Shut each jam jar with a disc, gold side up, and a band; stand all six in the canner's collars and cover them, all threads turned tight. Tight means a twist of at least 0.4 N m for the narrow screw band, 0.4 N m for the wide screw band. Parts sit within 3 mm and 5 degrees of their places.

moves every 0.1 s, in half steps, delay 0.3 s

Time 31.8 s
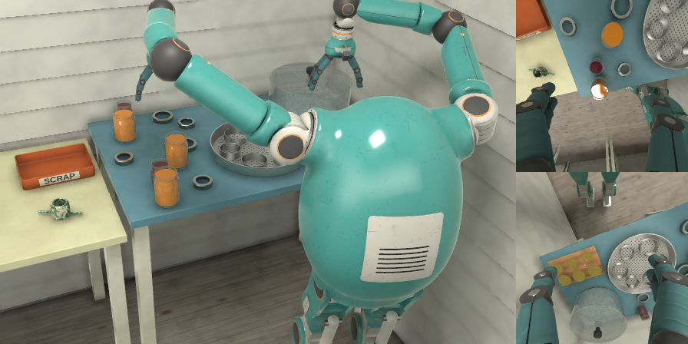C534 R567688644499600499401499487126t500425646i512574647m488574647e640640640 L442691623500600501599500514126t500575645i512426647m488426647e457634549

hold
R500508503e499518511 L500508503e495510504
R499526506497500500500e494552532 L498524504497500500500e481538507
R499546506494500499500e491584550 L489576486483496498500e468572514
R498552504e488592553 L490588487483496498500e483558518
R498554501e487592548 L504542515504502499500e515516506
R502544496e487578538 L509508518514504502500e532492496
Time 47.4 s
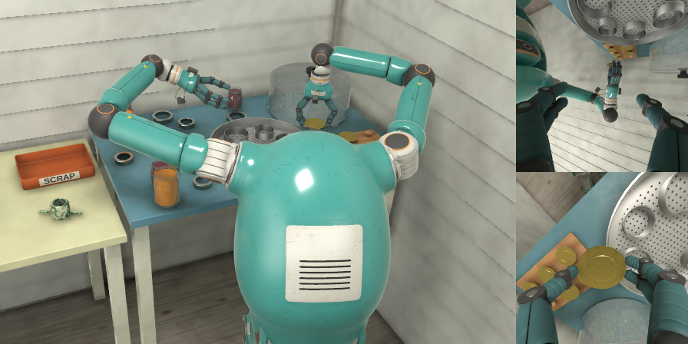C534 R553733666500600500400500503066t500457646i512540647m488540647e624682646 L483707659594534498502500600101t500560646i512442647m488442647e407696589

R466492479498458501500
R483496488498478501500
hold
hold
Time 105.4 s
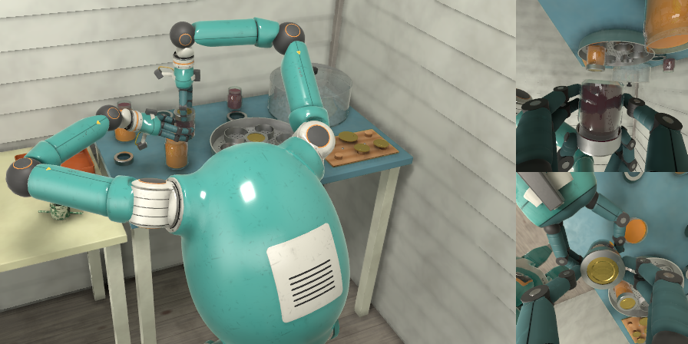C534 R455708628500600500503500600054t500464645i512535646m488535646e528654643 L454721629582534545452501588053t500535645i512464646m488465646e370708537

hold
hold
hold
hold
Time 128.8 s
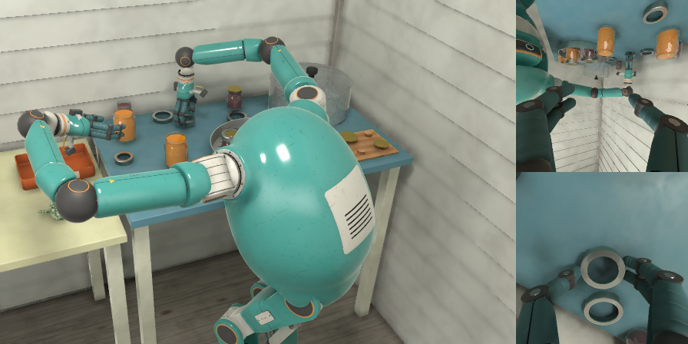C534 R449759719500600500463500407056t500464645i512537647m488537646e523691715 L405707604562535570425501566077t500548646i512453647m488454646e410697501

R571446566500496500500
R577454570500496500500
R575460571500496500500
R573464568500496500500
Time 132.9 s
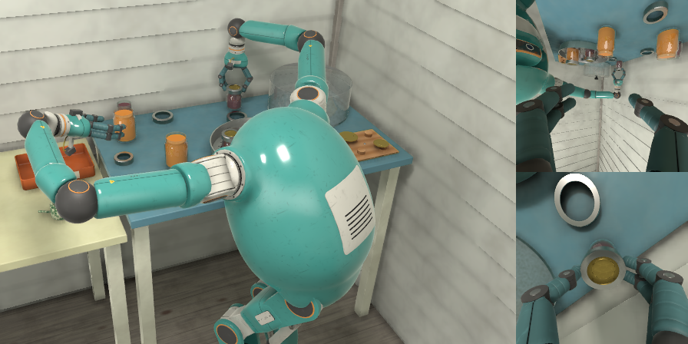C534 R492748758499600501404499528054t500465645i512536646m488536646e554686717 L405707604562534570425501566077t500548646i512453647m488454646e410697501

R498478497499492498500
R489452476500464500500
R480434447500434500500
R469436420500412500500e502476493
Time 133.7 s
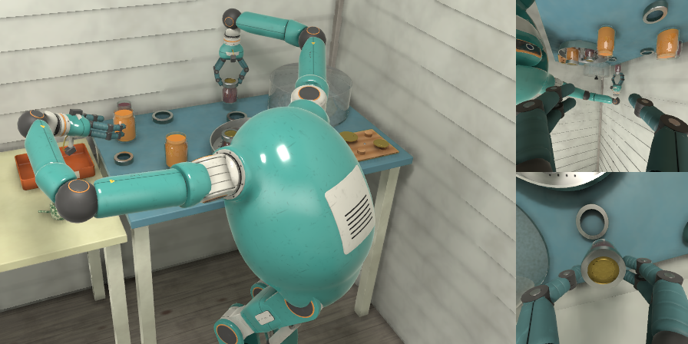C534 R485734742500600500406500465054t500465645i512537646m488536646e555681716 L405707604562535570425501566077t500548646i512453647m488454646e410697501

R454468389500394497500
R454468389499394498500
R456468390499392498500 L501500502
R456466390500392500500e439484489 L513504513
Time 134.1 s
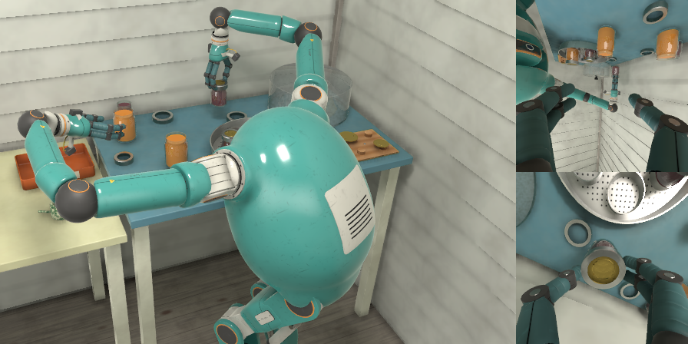C534 R474726717500600501462501407054t500465645i512537646m488536646e548678715 L405707604562535570425501566077t500548646i512453647m488454646e410697501

R456466390500394500500e432482484 L525508529
R454468389500394500500e424480478 L540514548
R454468389499392498500e418482472 L553520565
R454466389499392498500e412484464 L566524583
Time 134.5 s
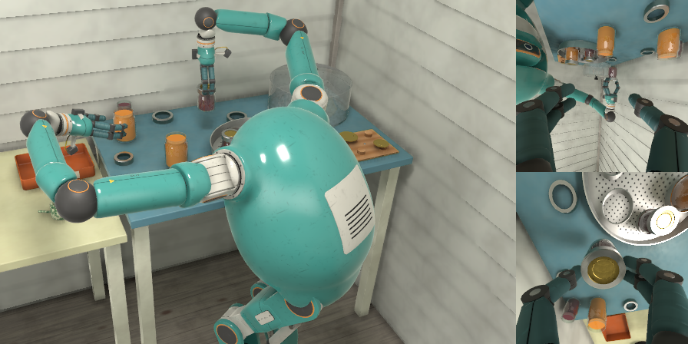C534 R464718693500600501542501409054t500465645i512537646m488536646e534675713 L407708607562535570425501566077t500548646i512453647m488454646e409698502

R455468393500394500500e417488461 L577526592
R461474404500394500500e423492459 L580528597
R468476419500398500500e434496460 L580526597501498502500
R476482440500420500500e454498470 L578526594
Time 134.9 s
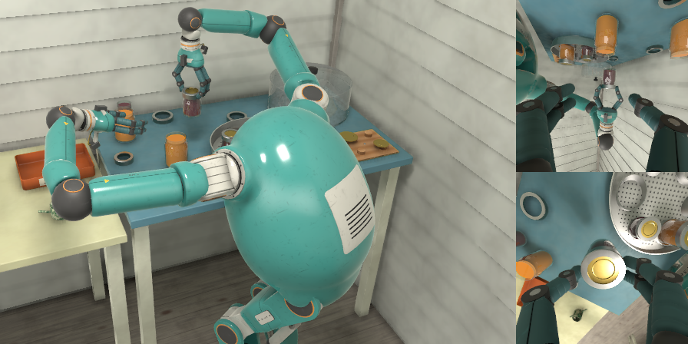C534 R454712668500600500595500469054t500465645i512537646m488536646e516671705 L422713624563535570425501567077t500548646i512453647m488454646e404704512

R485488461500448500500e467500477 L573526588
R493492481498476501500e487498490 L557518570
L542514551500498500500
R500498500500500500500 L526510533
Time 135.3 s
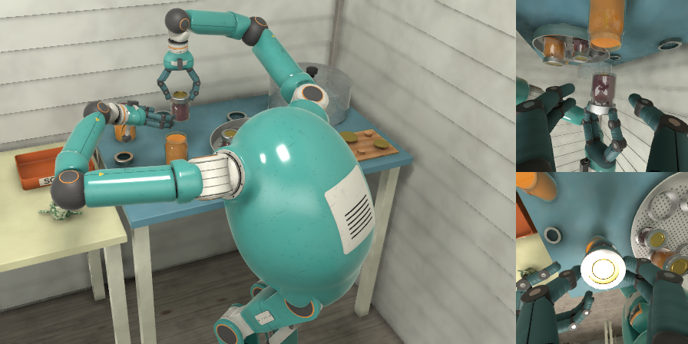C534 R448707654500600501596500529054t500465645i512537646m488536646e504670698 L439719645562534570425500566077t500548646i512453647m488454646e398708530

L516508521
L507504509
hold
hold
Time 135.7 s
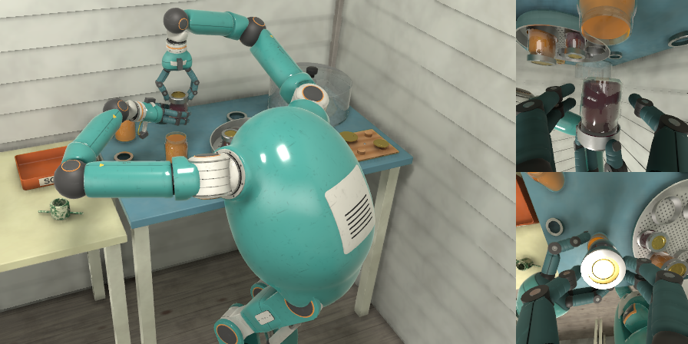C534 R448707654500600500595500532054t500465645i512537646m488536646e503670698 L446721653562534571425500566077t500548646i512453647m488454646e397708538

hold
L501500502t500491500i500508500m500509500
L502500503t500488500i500512500m500512500
Lt500488500i500512500m500512500
Lt500489500i500512500m500512500
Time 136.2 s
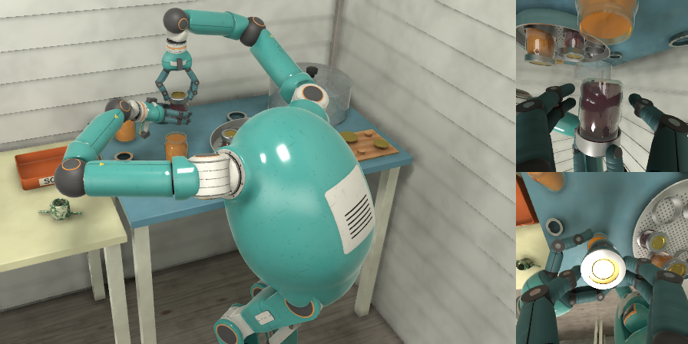C534 R448707654500600500595500532054t500465645i512537646m488536646e504670698 L446721654562534571425500566074t500546646i512455647m488455646e397708539

Lt500495499i500504499m500504499
R500500500 Lt500481495i500513497m500514497
Lt500468489i500523494m500524494
Lt500466487i500526493m500527493
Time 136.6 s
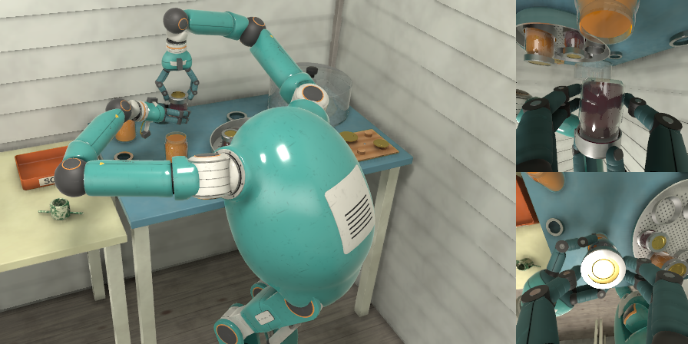C534 R448707654500600500595500532054t500465645i512537646m488536646e504670698 L446721654562534571425500566056t500537646i512464647m488464647e397708539

Lt500464487i500529492m500530492
Li500530492
R501500502500504500500
R501500502500522500500
R498500501500546500500
R498500501500574500500e508484497
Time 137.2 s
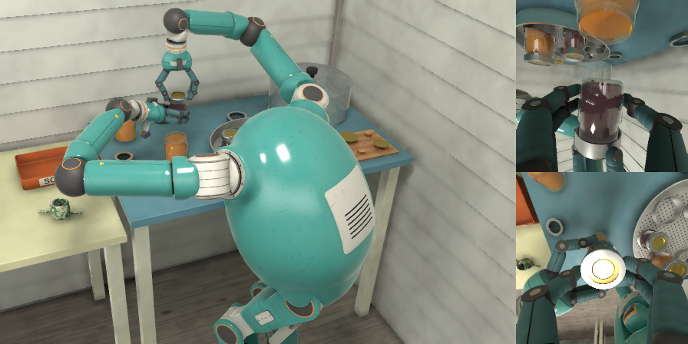C534 R448707654500600500595500532054t500465645i512537646m488536646e504670698 L446721654562534571425500566053t500535645i512465647m488465646e397708539

R500500503500596500500 L499500498
R501500502500604500500e512480496
R501500502500606500500
R501500502500606500500e514478495
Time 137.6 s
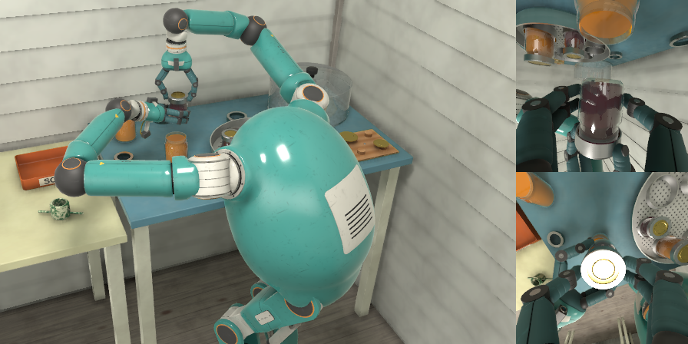C534 R447707654500600500599500489054t500465645i512537647m488536646e505667697 L446721654562534571425500566053t500535645i512465647m488465646e397708539

R500500503498606501500
R502500503498606501500e514478495
R502500503500606500500
R503500500500606500500e511478491
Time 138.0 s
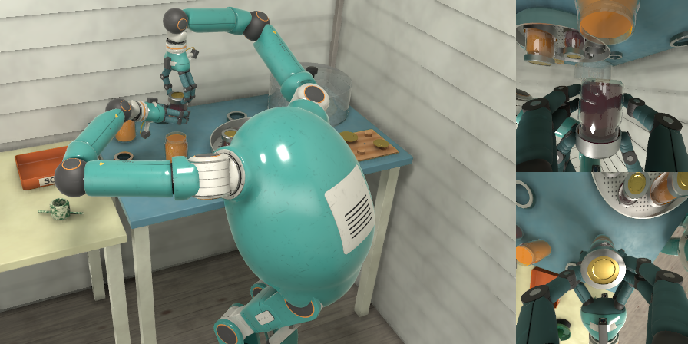C534 R447707654500600500562500421054t500465645i512537647m488536646e508663696 L446721654562535571425500566053t500535645i512465647m488465646e397708539

R503500500500606500500
R503500500500606500500e513476490
R503500500500606500500
R503500500500606500500e513476487
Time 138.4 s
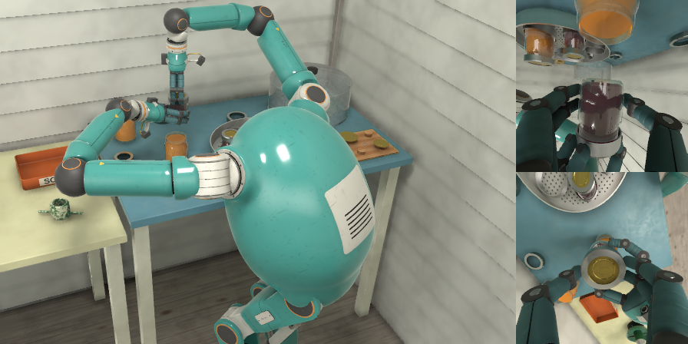C534 R448708655500600500486500401054t500465645i512537647m488536646e510658695 L446721654562535571425500566053t500535645i512465647m488465646e397708539

R503500500500606500500
R503500500500606500500e505494496
R503500500500606500500e500504503
R503500500500606500500
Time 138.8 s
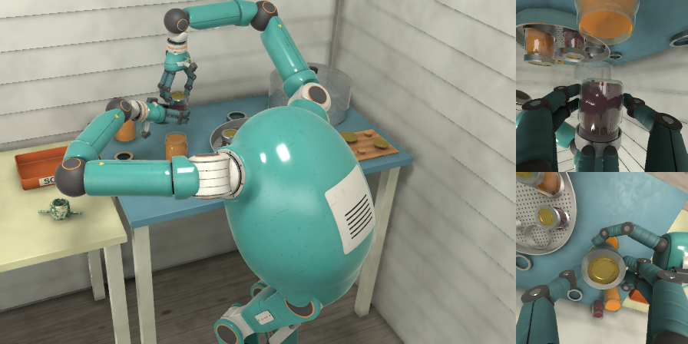C534 R448708654500600500419500442054t500465645i512537647m488536646e513653692 L447722654562534571425500566053t500535645i512465647m488465646e397708539

R502500499500606500500e498500501
R502500499500604500500
R502500499499606498500e497502500
R500500497499606498500
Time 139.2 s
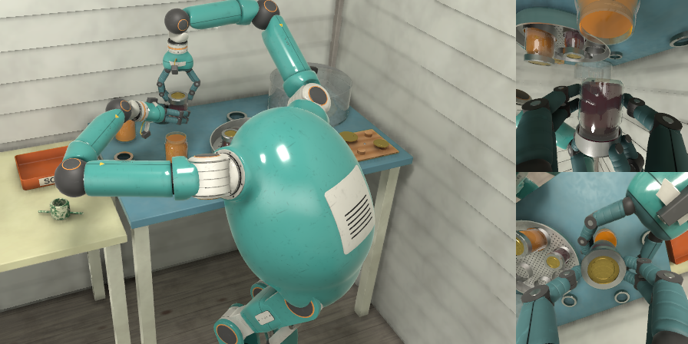C534 R448708654499600500402499518054t500465645i512537647m488536646e513653692 L447721654562534571425501566053t500535645i512465647m488465646e397708539

R499500498499606498500e496502498
R499500498500606500500e497502500
R499500498500606500500e497504502
R499500498498606501500
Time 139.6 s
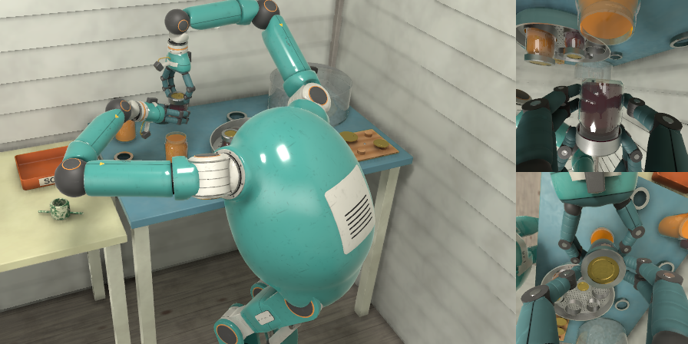C534 R448708654500600500444500583054t500465645i512537647m488536646e513653692 L446721654562535571425501566053t500535645i512465646m488465646e397708539

R499500498498602501500
R500500500500580500500
R500500500500554500500
R500500500500528500500
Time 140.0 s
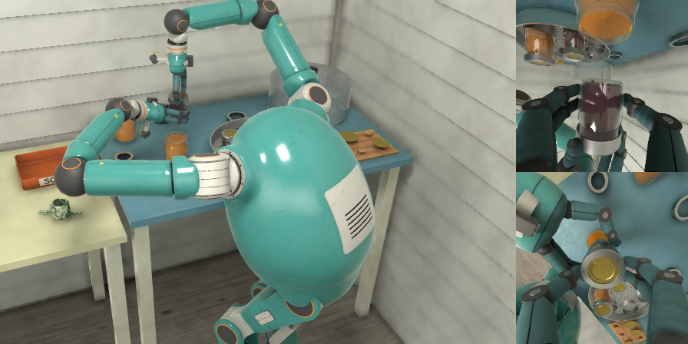C534 R448708654500600500521500598054t500465645i512537647m488536646e513652691 L446721654562535571425500566053t500535645i512465646m488465646e397708539

hold
hold
R500500500t500527492i500477495m500477495
Rt500509498i500492499m500492499
